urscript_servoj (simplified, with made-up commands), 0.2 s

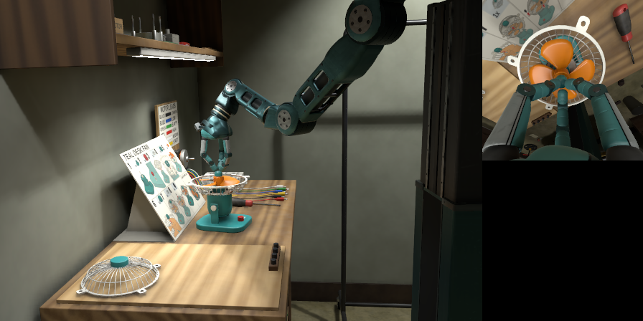R joints 51 41 71 36 -93 122, 462 -376 195, -1 0 -100, -97 -26 1, 9, tips 0 -13 153, 11 6 153, -11 6 153. Torso joints 817. Base. Camera 382 1102 495, 1 -98 -19, -100 0 -3
servoj([0.8927, 0.7189, 1.2451, 0.6197, -1.6314, 2.1331])
rq_move(239)
set_thumb([0.000, -0.013, 0.153])
set_index([0.011, 0.006, 0.153])
set_middle([-0.011, 0.006, 0.153])
set_torso([0.817])
set_base([0.000, 0.000, 0.0000])

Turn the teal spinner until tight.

servoj([0.9062, 0.8491, 0.9812, 0.7211, -1.8386, 1.6628])
set_index([0.011, 0.007, 0.153])
set_middle([-0.011, 0.007, 0.153])
set_base([0.000, 0.000, 0.0002])
